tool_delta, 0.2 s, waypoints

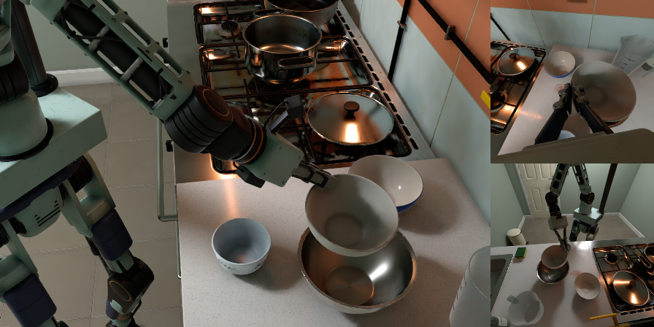R 127 595 596, 67 68 30, 52 -15 -84, 4. Camera 1705, 0 68 73, 100 0 0

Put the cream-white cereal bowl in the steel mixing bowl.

R496523520493500504496
